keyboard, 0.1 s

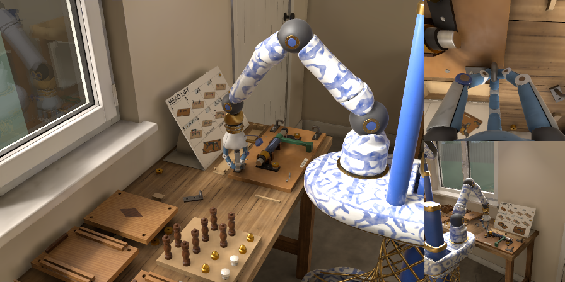R 52 845 1365, 4 100 1, -83 4 -56, 4, tips 0 -10 146, 8 5 146, -9 5 146. Base. Camera 893, -2 47 88, 100 5 0

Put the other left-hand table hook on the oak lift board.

> f2 z22
